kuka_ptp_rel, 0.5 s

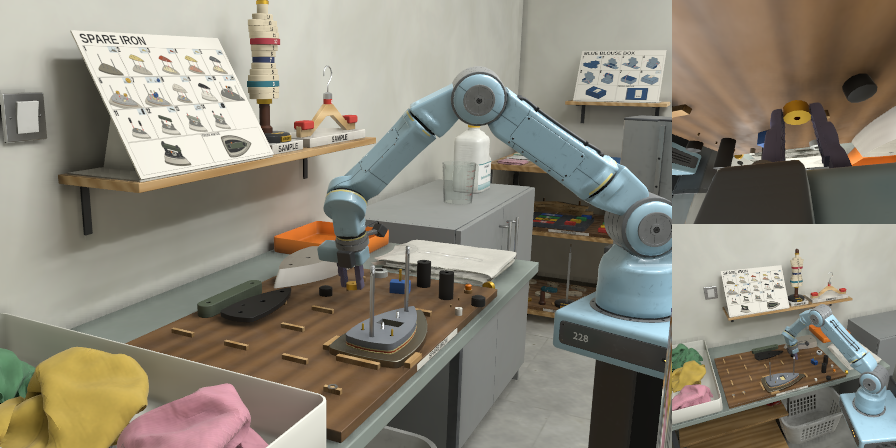R joints 46 48 -10 89 -23 57 -78, 368 -465 62, -24 -6 -97, 27 -96 -1, 26. Torso joints 526. Base. Camera 1424 517 513, -69 -69 -22, -70 71 0

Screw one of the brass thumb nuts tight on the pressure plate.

PTP_REL {A1 -13.74, A2 -6.74, A3 -0.94, A4 5.62, A5 0.85, A6 4.48, A7 8.92}
GRIP(0.3)
